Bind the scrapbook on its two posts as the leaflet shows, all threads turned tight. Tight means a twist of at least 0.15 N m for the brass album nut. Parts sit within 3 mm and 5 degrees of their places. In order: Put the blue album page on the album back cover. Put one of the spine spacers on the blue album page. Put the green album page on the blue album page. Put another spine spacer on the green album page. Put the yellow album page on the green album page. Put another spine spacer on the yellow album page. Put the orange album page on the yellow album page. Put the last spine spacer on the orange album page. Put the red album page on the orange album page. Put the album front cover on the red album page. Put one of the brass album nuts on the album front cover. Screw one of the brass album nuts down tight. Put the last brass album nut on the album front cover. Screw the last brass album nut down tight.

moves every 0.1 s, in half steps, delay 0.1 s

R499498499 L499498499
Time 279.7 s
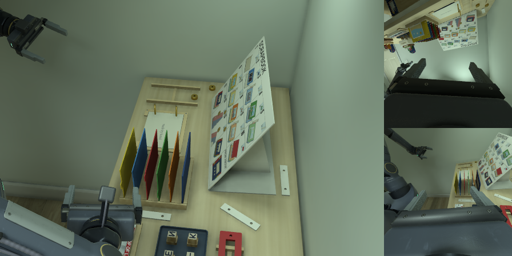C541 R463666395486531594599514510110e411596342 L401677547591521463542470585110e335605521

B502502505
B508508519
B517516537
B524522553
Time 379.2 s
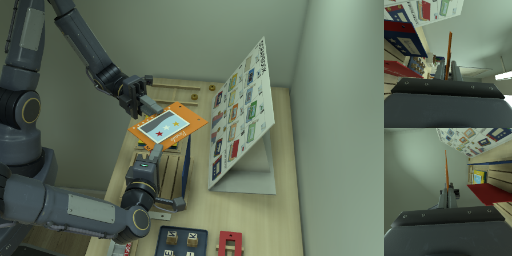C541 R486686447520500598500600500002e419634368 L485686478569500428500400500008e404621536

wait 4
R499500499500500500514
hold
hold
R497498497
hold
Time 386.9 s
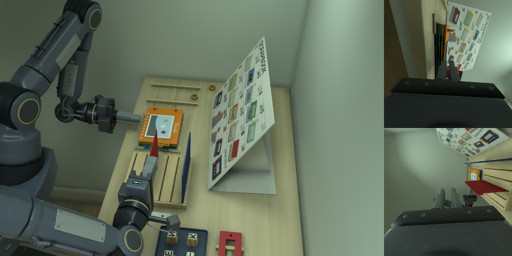C541 R483686435520500598500600500016e416633362 L464729525599507490507400499007e424653553

L498420479509510508500
L498436465514516514500
L495464453519522518500
L496488449522526521500
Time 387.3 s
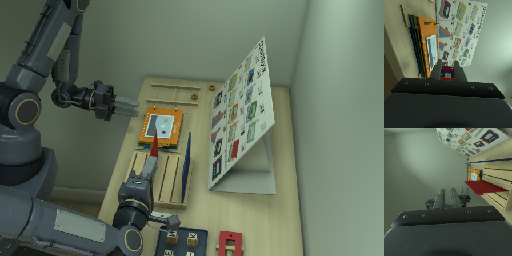C541 R483686435520500598500600500016e416633362 L464716521598514484513401493030e418632541

L498494448523526519500
L498494445524526518500
L498494448524526518500
L498492448524528518500
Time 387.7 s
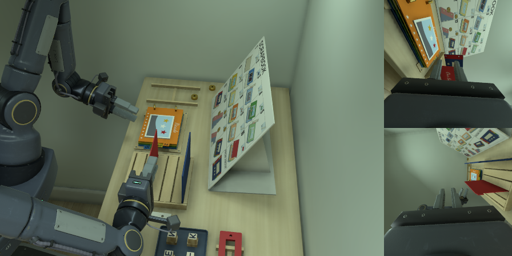C541 R483686435520500598500600500016e416633362 L464714510590531470524406474030e411618528

L499492446526528517500
L501494448527528515500
L501494448526528514500
L502494446526528514500
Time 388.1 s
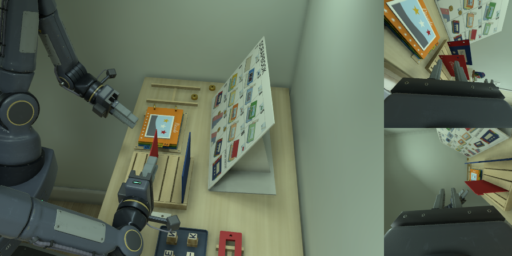C541 R483686435520500598500600500016e416633362 L464713499579548461527416452030e401609517

L502494446527528512500
L503496445528528511500
L503498445527526509500
L505498443527526509500
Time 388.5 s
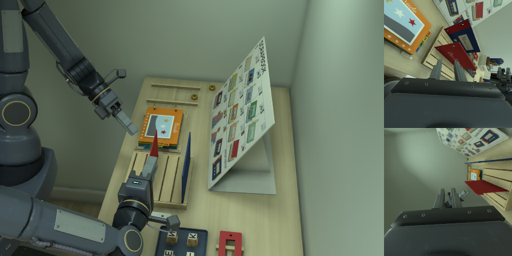C541 R483686435520500598500600500016e416633362 L465712488565563457522430432030e391606512

L505500443528528508500
L503500453524522507500
L502500463518516504500
L501500470514512503500
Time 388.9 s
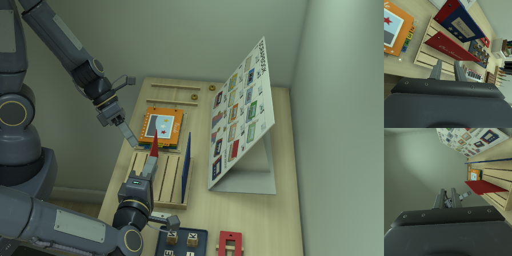C541 R483686435520500598500600500016e416633362 L467712477553575460512446417030e390606512

L500502475513512504500
L501500473513510504500
L501502476511508503500
L500502477510508501500
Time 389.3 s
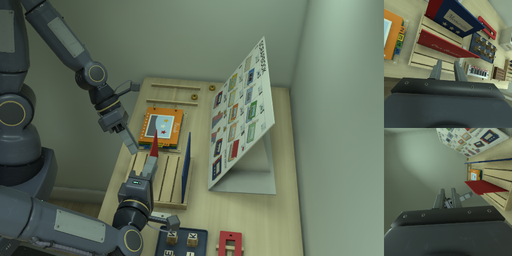C541 R483686435520500598500600500016e416633362 L467713471548580463506456411030e393606513

L500502477509508503500
L501502479510506501500
L501502479510506501500
L501502479511508503500
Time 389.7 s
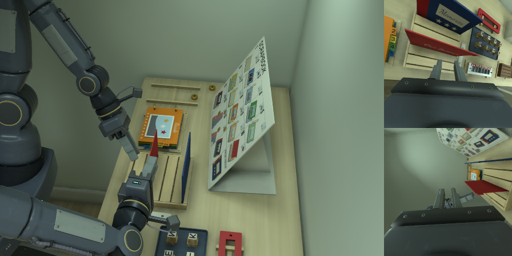C541 R483686435520500598500600500016e416633362 L468713466545583466501462408030e397607513

L500506469516510504500
L502510452521512504500
L500514439527514504500
L500522425534514505500
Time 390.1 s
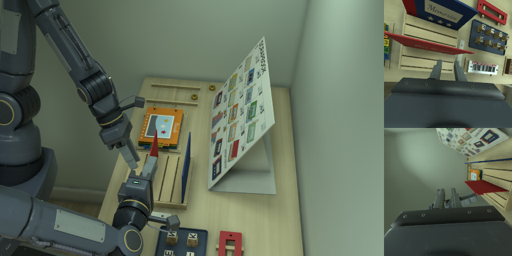C541 R483686435520500598500600500016e416633362 L469715459541587473495472404030e404607510

L499532418535510507500
L496550424528506505500
L493562441521504504500
L495556470511502503500
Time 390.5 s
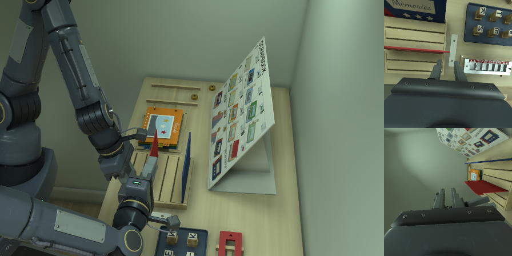C541 R483686435521500598500600500016e416633362 L469722443535593491488495401030e422610494

L497542492
L497520500
hold
hold
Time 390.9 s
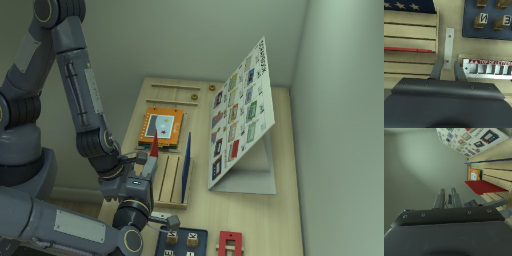C541 R483686435520500598500600500016e416632362 L469731439534594496487500401030e429613484

hold
hold
hold
L499500501
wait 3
L501508501501500499500
L503520500
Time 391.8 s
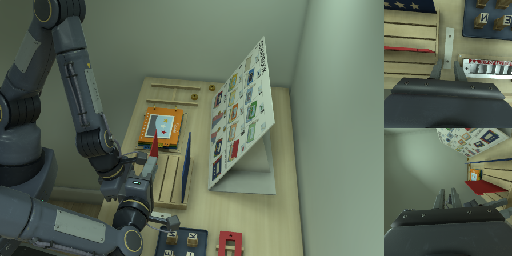C541 R483686435520500598500600500016e416633362 L469732439534594495487500401030e429613484

L501524499
L500522500
L499520501
L499518501
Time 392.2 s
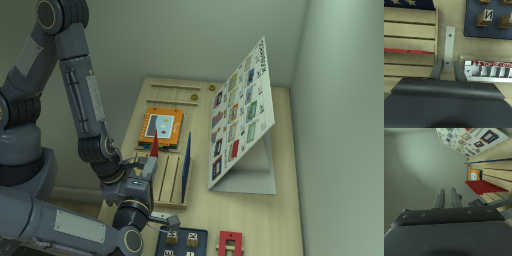C541 R483686435520500598500600500016e416633362 L469736439534594496487500401030e432615480

L500510500
hold
hold
hold
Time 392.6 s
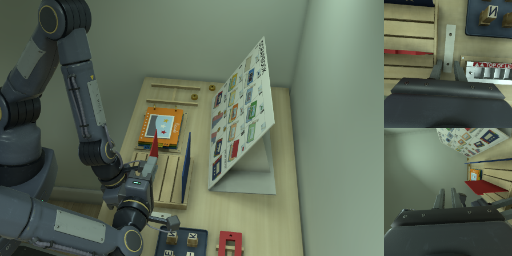C541 R483686435520500598500600500016e416632362 L469739439534594496487500401030e433616478

L497500500500500500470
hold
hold
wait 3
L499490501
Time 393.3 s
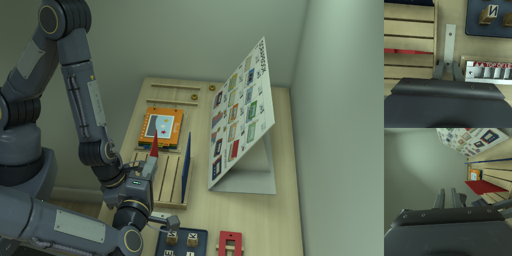C541 R483686435520500598500600500016e416633362 L469739439534594496487500401021e433616478

L499476501
L499456501
L499438499
L499416499
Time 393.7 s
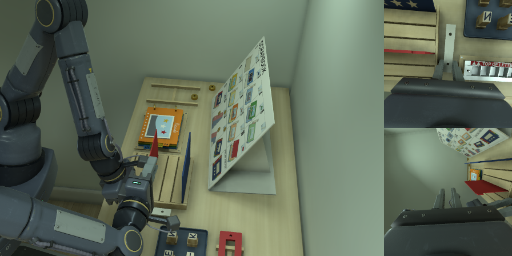C541 R483686435520500598500600500016e416633362 L469733439534594496487500401021e431614481

L497402500
R497500500499500496500 L490392507
R496502501496496490500 L480394517
R494506503493494485500 L471404536
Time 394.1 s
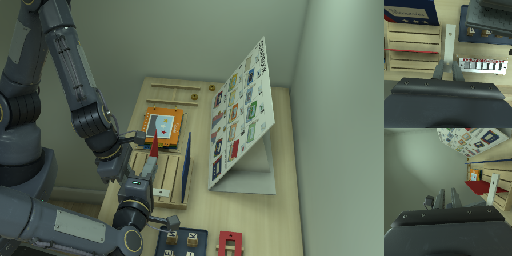C541 R483686435520500598502600499016e416633361 L468712440534594496487500401021e420609494

R493508504488490478500 L468420558
R490510504485488472500 L473438582
R489510503484488471500 L483458595500498500500
R490512502484488471500 L493474602
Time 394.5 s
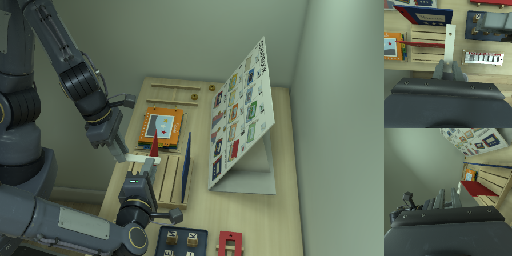C541 R482688436513506599519598492016e417633362 L463697453534594496487500401021e401606509

R492512503484488468500 L500486606
R492512503484488468500 L507498610
R492510503484488468500 L510506607
R490512502484488468500 L512512609
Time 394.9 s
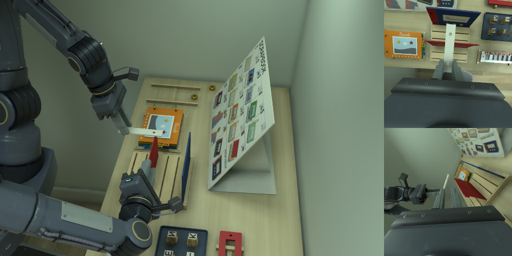C541 R480691436507515599542589483016e417633364 L463695476534594496488500401021e385607517

R490512502484488468500 L513516604500498500500
R490512502484488468500e497492517 L514520606
R492512503483486469500e497490517 L516524604
R492512503483486469500e496492513 L517530606
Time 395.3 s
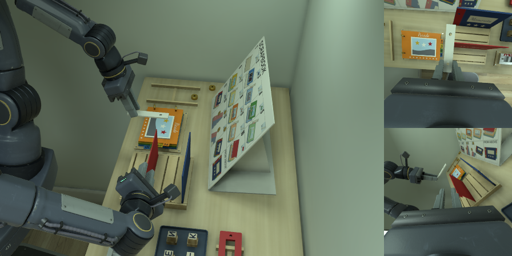C541 R478694437503525597563574479016e416631366 L466699498534594495489499401021e379608517

R493512502485488469500e494492509 L519532602
R490512502485488469500 L517534597
R490510502484488468500 L517538597
R493510502484488468500 L517542597501498499500
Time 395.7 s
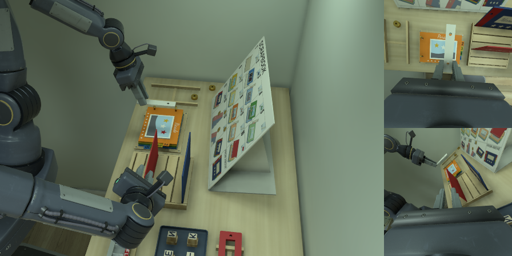C541 R477696437501536593580555478016e415629368 L470706519534594495489499401021e385607515

R493512502484486471500 L517546597
R493512502483486469500 L517552586
R494512500484488468500 L512562568
R493512499484488468500 L506562542
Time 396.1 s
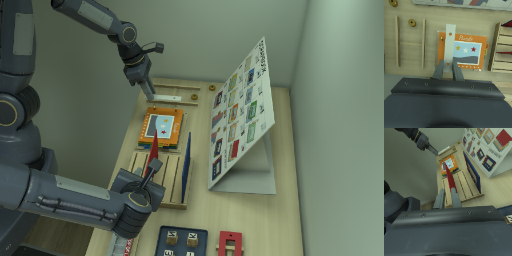C541 R476699438502547588592533480016e413627370 L474717538534594496490499400021e402608512

R492512500484488468500 L500552520
R493512504485488469500 L499530504
R494516509485488472500 L497512497
R496518516490492479500
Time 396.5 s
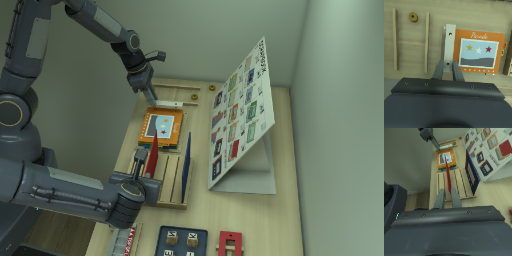C541 R475702439506555583599509487016e411624371 L475726543534594496490500401021e414612514

R499520524494496489500 L499498499
R500516520497498497500
R499508510
hold
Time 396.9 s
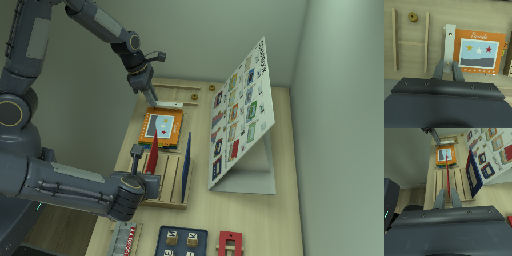C541 R476706443507558581599501490016e412625373 L475727543534594496490500401021e414612514

hold
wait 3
L497496497
hold
hold
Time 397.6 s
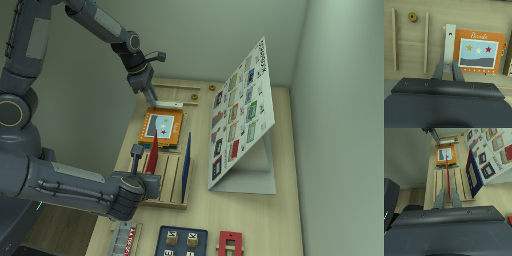C541 R476706443507558581599501490016e412625374 L475726542534594496490500401021e414612514

L499498499
hold
R499500501 L499500499
R499506510501500499500 L499504499
R500514520 L497508500501500501500
R500520528 L497510500
R500520531 L499510499
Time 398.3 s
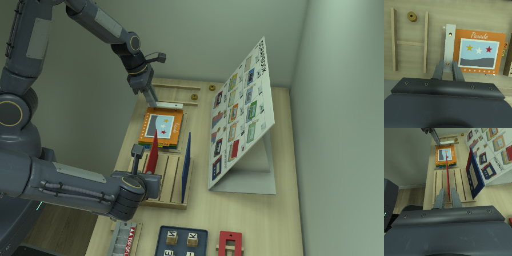C541 R476708445508558581599501490016e414626374 L475727543534594496490500401021e415612514

R500518528 L499510499
R502514521 L499510499
R499508510 L499512499
L496514499
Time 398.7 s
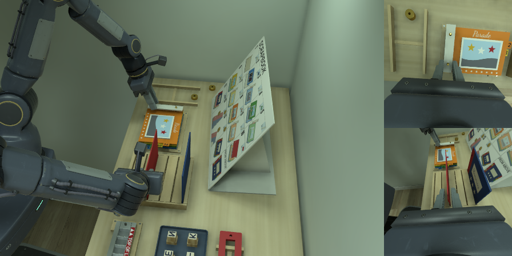C541 R477712451508558581599501490016e417629377 L475730543534594497490500401021e417613514

hold
L496512499500500500500
hold
hold
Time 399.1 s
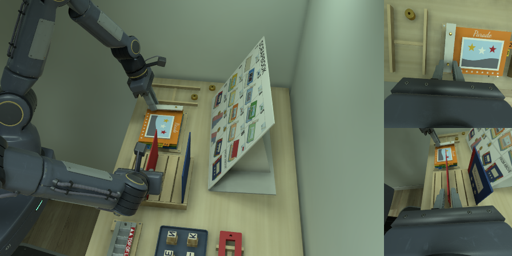C541 R476712451508558581599501490016e417629377 L475731543535594497490500401021e417613515

hold
hold
R499498501
R500498503
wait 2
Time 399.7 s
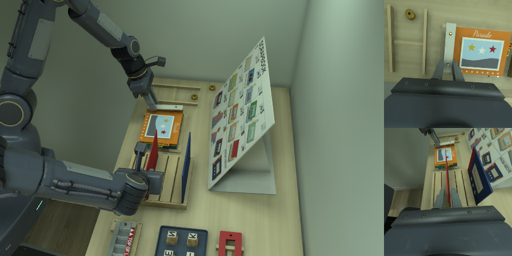C541 R477712452508558581599501490016e417629378 L475731543535594497490501401021e417614515

hold
L496502499
L496496499
hold
L499496499
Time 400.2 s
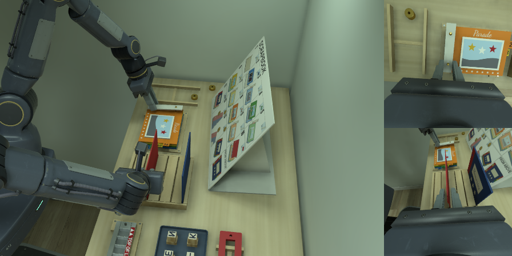C541 R477712452508558581599501490016e417629378 L475730543534594497490500401021e417613515

L499500499
L499504499
L499506499
L499506499
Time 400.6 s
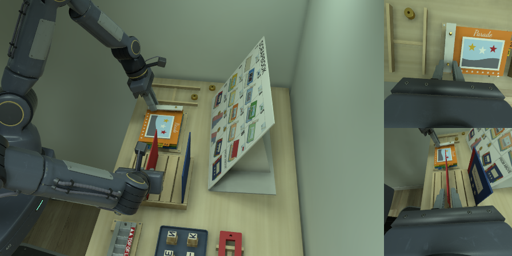C541 R477712452508558581599501490016e417629378 L475731543534594497490500401021e417614515

hold
hold
hold
L499500499500500503500
L499500499500500506500
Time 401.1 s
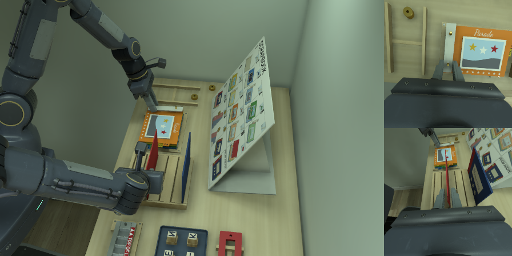C541 R477712452508558581599501490016e417629378 L475732543534594497490500401021e418614515

L499500499502500507500
L497498500502500507500
hold
L499498499500500503500
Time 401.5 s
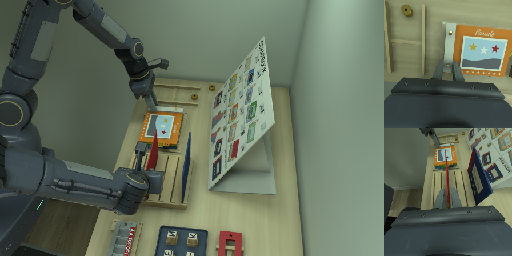C541 R477712452508558581599501490016e417629378 L475732543530595497490500401021e420614514

hold
hold
hold
R499498499500502500485 L499500499500500500510
hold
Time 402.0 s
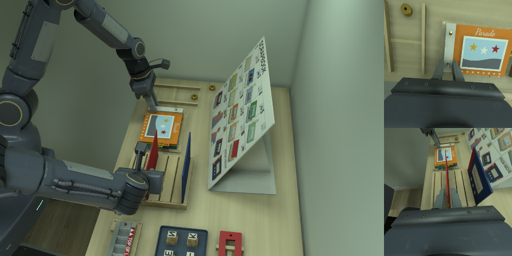C541 R477712452508558581599501490016e417629378 L475732543528596497490500401021e420614513

hold
hold
L496498499
hold
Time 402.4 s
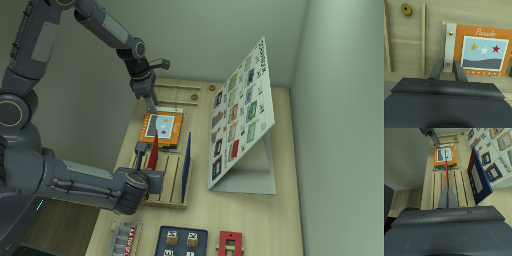C541 R477712452508558581599501489002e417629378 L475732543528596497490500401031e421615513

R496488499 L499488499
R496470499 L499468499
R497446500 L497454489494498497500
R499430499503500503500 L497450475483494497500
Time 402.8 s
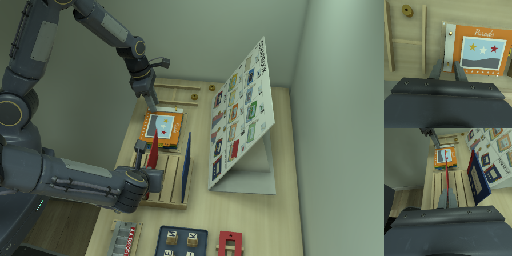C541 R477710452508558581599501489002e416627378 L475730542528596497490500401031e419613513

R500436497506504511500 L498458459473492496500
R503458497512508522500 L499464452467490493500
R503478497516512532500 L496470449463490492500
R504488496518514534500 L496470449463490492500
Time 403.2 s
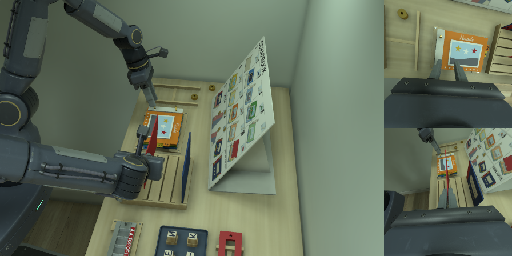C541 R477698452506555583599510486002e412624378 L475721535532593483495483402031e411611513

R504488496518514534500 L498470448465490493500
R504488496518514534500 L498468448465490493500
R503488497518512534500 L498468451465490493500
R503488497519512532500 L498468451465490493500
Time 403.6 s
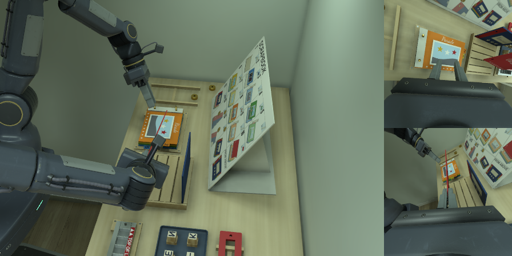C541 R478696451502546589591536479002e415627376 L475715525538584462501459409031e408610514

R504488496518514534500 L498468451463490492500
R504488496518514534500 L498468451463490492500
R504486496518512534500 L496468452463490492500
R506486494518512534500 L498466451465490493500
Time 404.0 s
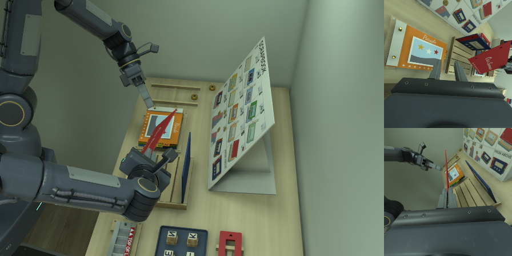C541 R480693451501535594577560478002e417630374 L475709515546570445504436423031e406610515

R506488494518512534500 L496466452466490492500
R507488496518514534500 L496466452463490492500
R506488497516514532500 L498466453465490493500
R506486497518512534500 L498466453465490493500
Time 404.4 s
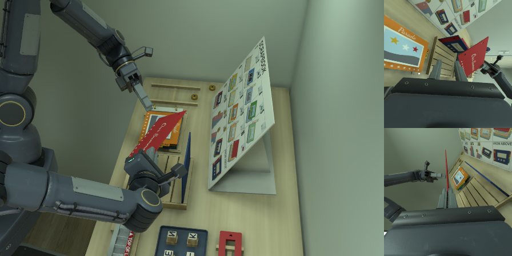C541 R481691450502523597557579480002e419633372 L475702505554551433506419442031e406610515

R506486494518512534500 L496464455465490493500
R507488493518514534500e504504496 L496466455463490492500
R506488494518514534500 L496466455465490493500
R507490496518512534500 L498466456465490493500
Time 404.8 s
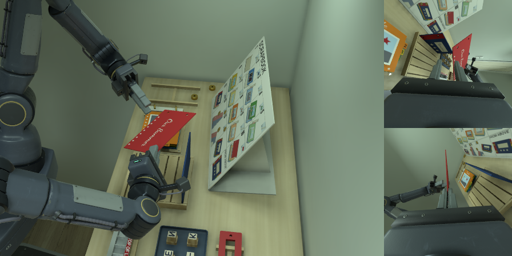C541 R483689449507512599534593486002e420634370 L475695495561530427505406466031e407610515

R506490494516512532500 L498466459466490492500
R507490493515512531500 L497470460467490493500
R506488494512510525500 L497474469474492495500
R503492497510506518500 L497480477482494496500
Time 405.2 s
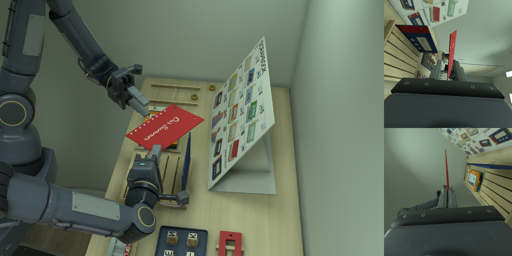C541 R485687448515503599510599495002e420635368 L475689487568508427502400490031e409611516

R500494497506504511500 L501488482489498497500
R499498499 L511494477
L521496473499500499500
L526498467
